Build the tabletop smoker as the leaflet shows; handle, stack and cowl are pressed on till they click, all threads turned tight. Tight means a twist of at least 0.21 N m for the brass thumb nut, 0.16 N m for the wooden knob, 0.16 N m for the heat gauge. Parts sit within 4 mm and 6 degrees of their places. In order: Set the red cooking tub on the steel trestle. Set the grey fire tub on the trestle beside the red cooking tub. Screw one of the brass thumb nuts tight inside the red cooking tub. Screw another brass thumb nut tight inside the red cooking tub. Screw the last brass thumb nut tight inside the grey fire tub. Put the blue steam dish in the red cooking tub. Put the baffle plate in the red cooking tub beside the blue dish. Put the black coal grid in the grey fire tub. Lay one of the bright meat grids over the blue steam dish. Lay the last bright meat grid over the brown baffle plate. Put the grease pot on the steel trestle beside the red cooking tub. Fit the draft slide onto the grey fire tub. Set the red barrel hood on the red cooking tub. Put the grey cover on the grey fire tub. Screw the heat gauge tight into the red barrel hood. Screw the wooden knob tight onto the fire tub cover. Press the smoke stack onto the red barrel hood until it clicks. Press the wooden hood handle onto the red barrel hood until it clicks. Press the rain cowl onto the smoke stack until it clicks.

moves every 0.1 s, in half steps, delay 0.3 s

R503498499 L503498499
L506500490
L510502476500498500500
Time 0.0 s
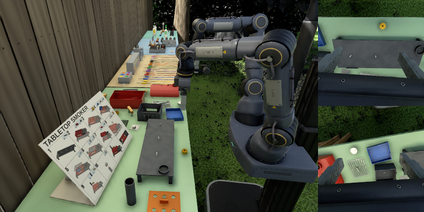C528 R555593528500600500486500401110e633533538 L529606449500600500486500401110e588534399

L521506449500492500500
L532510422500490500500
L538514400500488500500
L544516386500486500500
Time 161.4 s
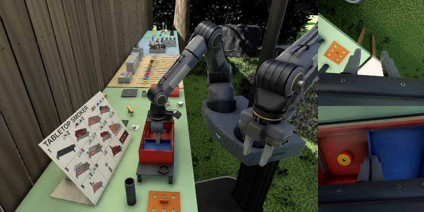C528 R500646431500600500493500400002e551534457 L567597352500600500555500416039e627511395

R503498502
R503496502 L501500503500500500487
R501482505 L490510506500504500500
R502466513 L473522510500508500500
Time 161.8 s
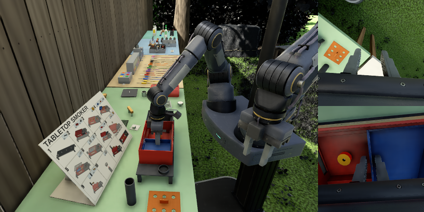C528 R500647431500600500493500400015e551534457 L567597352500600500555500416039e627511395

R506446536 L451544515500514500500
R514432564 L430564521500522500500
R519428590500502500500 L415578526500526500500
R521432603 L410582526499528502500
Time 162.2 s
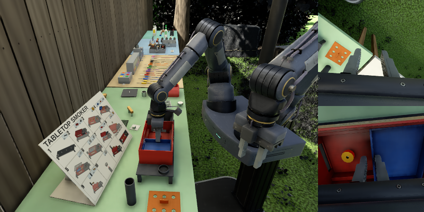C528 R500642433500600500493500400015e552532459 L563601353500600500551500414036e625511392

R521434610e540446582 L408584527499528502500
R521436610 L408582527499528502500
R524438614 L406584526499528502500e391550440
R522442615501502498500 L406582526499528502500
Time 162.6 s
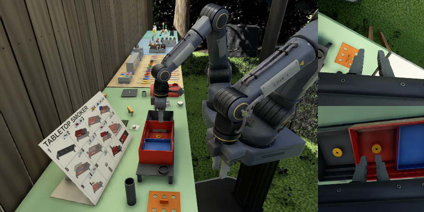C528 R505625455499600500492500400015e561516478 L542620359501600500531500405026e603515375

R522448615 L409582525499526502500
R523452618 L409584525499528502500
R523458618502502501500 L418580521499526502500
R525460619 L429576518499522502500
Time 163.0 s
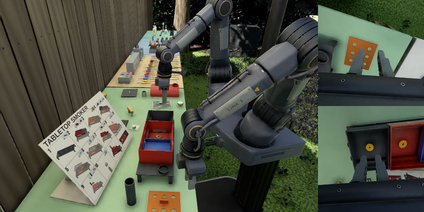C528 R509614476500600500491500400015e568510495 L524637364501600500513500401026e585524366

R522470604 L456554511499512502500
R518480583501502498500e504552658 L484530504
R516482575e510554624 L496520500499502502500
R518478587e530558606 L498514499
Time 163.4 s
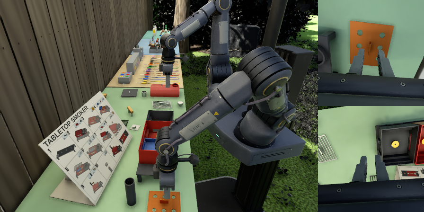C528 R514605501500600499490499400015e577509525 L507654368501600500496500400026e563539362

R520474607e547570602
R521474617502502501500e556568586
R523478611e555556560
R520484588e544540535
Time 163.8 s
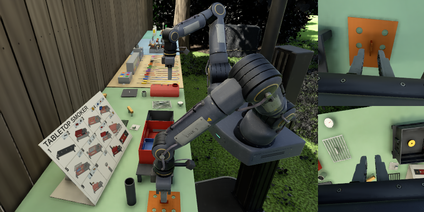C528 R518600522500600499490499401015e584526562 L506659369500600500494500400026e559543362

R512490558e527524518
R507494532
hold
hold
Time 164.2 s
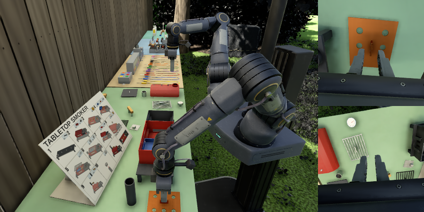C528 R521597540500600499489499401015e593535571 L506658369500600500495500400026e559543362

hold
R503498499
L502504501
L502518501
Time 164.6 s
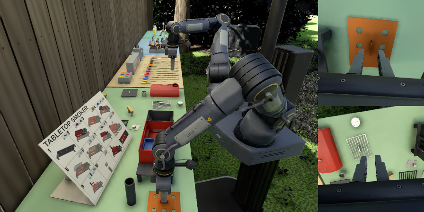C528 R522597543500600500489500401015e594536572 L506658369500600500495500400026e559543362

L503532499
L503538499
L503534499
L500518500
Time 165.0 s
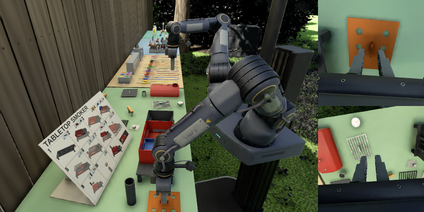C528 R522597543500600500489500401015e594536572 L506662369500600500494500400026e557545362

L503506499
hold
L503498499502500501475
hold
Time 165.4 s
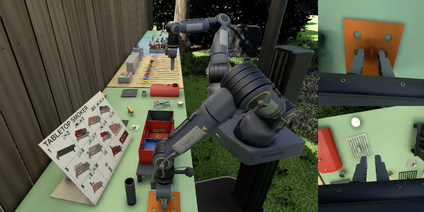C528 R522597542500600500489500401015e594536572 L506667369500600500495500400026e555548362

hold
hold
hold
hold
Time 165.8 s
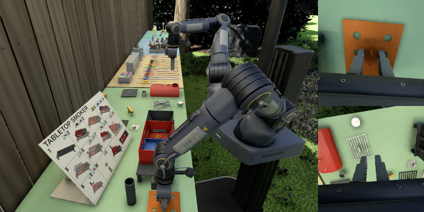C528 R522597542500600500489500401015e594536572 L506667369500600500495500400016e555548361

L502496501
L502486501
L500472500
L500454500
L502442501
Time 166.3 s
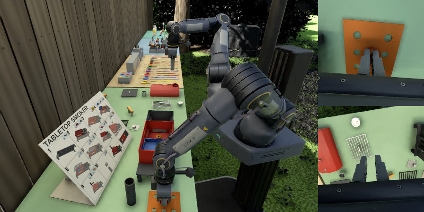C528 R522597542500600500489500401015e594536572 L506667369500600500495500400004e555548361

L502450501
L503468499
L503484499
hold
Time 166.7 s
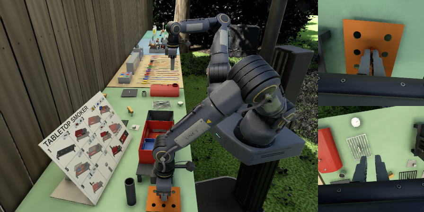C528 R522597542500600500489500401015e595536572 L506658369500600500495500400004e559542362

hold
L500494500
L500478500
L501458503
L502426517
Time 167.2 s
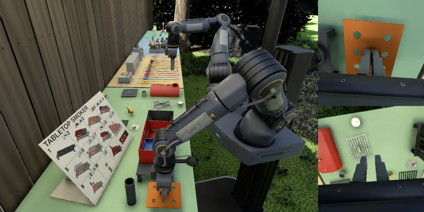C528 R522597542500600500489500401015e594536572 L506655369500600500495500400004e561540363

L500400535e539456521
L497404568e528458531
L496422602e511466541
L494444624500502500500e491474546
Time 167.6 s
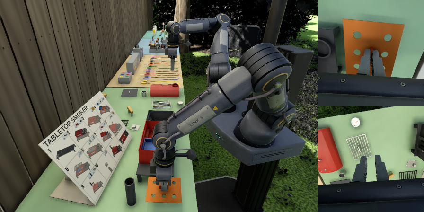C528 R522597542500600500489500401015e595536572 L506646370500600500495500400004e565535364

L494466629e478486545
L493484630
L493494633500502500500
L493496638
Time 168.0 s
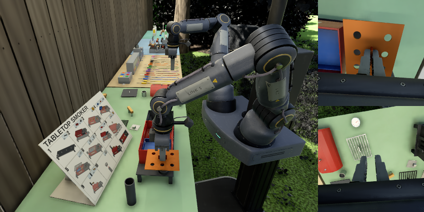C528 R522597543500600500489500401015e594536572 L505629390500600500494500400004e568528373

L492498635
R503498499 L494504631
L495512615502502501500
L497518580
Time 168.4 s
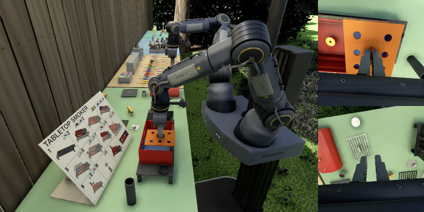C528 R522597543500600500489500401015e594536572 L503627419500600499493499400004e560527384

L500520539
L500512512
hold
L501498498
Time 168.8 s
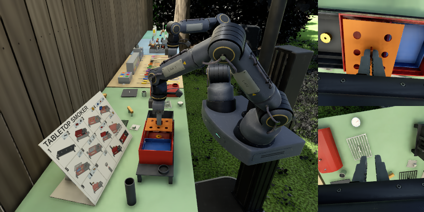C528 R522597543500600500489500401015e594536572 L502630444500600500492500400004e551530398

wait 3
L504496498
hold
L502496497
hold
hold
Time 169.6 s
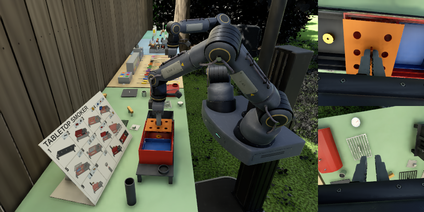C528 R522597543500600500489500401015e594536572 L501632446500600500492500400004e550531400

hold
L502508497
L503520495501500498500
L503534495
L501544498e477524500
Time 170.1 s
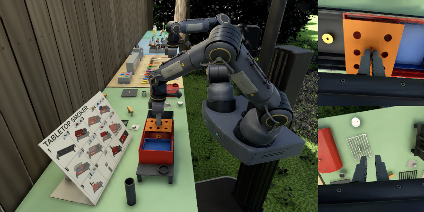C528 R522597543500600500489500401015e594536572 L501632445500600500492500400004e550531399

L503548499
L503544499
L504532498
L502520497
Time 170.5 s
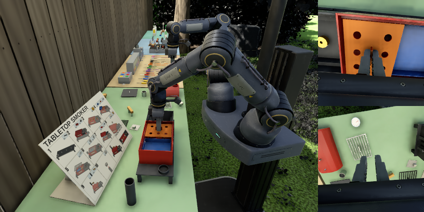C528 R522597543500600500489500401015e594536572 L501642445501600501492501400004e545536400

L501506498
hold
L503500499
hold
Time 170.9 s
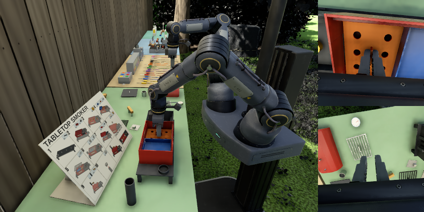C528 R522597543500600500489500401015e594536572 L501647445500600500492500400004e543538401

L503502499500500500512
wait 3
R503496499500500500511 L504496498
R503482499 L505484496
R500464496 L508468491500498500500
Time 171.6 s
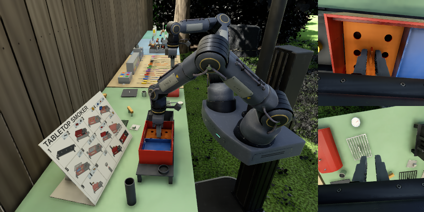C528 R522597543500600500489500401015e594536572 L501647445500600500492500400016e543538401

R493446484 L522446471500494500500
R480442467e471472478 L538430448502490501500
R459466439e448454458 L554428428502484501500
R443498423e436436432 L559436419500482500500
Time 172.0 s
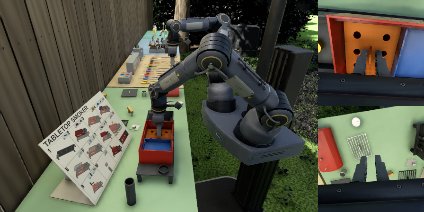C528 R522593543500600500489500401018e594536571 L502644444500600500493500400016e545536400

R448512430500498500500e448442427 L549452433499486497500
R464516451 L534466455499492497500
R472518465 L528474468498494499500
R475516467 L525476469500494500500
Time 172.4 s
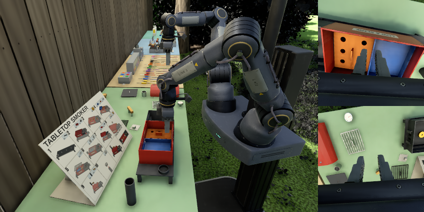C528 R511587529501600500489500401026e582523558 L513628428500600501505501400016e564523388

R476514465 L524476468500494500500
R469516463e478444329 L528472461500492500500
R454524459e454464329 L536468451500490500500
R447534457501498503500e436492376 L541468445500488500500
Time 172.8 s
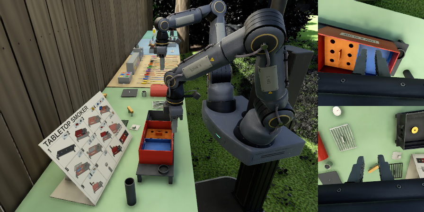C528 R506590522501600500490500401026e578516546 L518623422500600500509500400016e571520385

R439540457e428510413 L546464441498488499500
R424550455e411524422 L557458427498486499500
R409564453e392540423 L567454410500482500500
R402570458498498499500e386554433 L571458403500480500500
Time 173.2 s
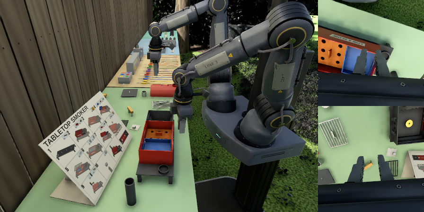C528 R496596514500600501490501400026e569509513 L525617412500600501516501401016e584516381

R398572468 L573462404500480500500
R398572477499498502500 L573464404498480499500
R397572481 L573468404499480497500
R394572484 L575470400499478497500
